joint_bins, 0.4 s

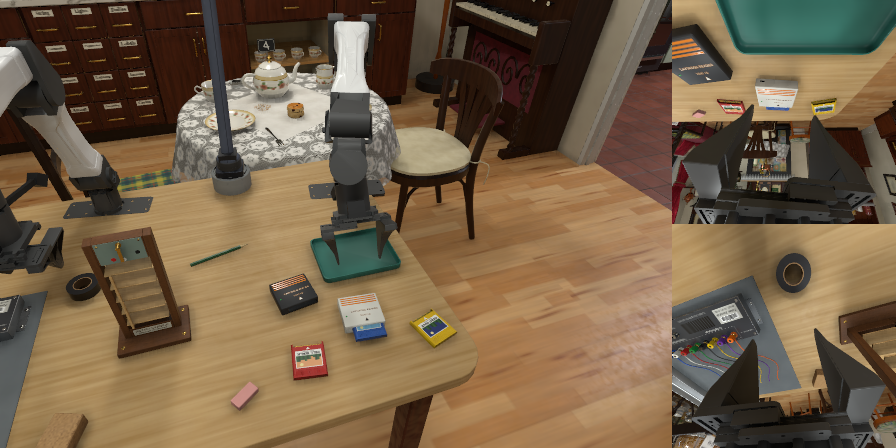R joints 1 23 75 80 91 -2, 399 -297 127, 3 -2 -100, -5 100 -2, 75. L joints 10 2 112 37 99 4, 417 259 91, 50 7 -86, 3 99 10, 75. Camera 987 123 630, -77 12 -62, 15 99 1

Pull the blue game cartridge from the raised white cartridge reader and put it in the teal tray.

128 128 128 128 128 128 255 133 144 128 104 134 132 255
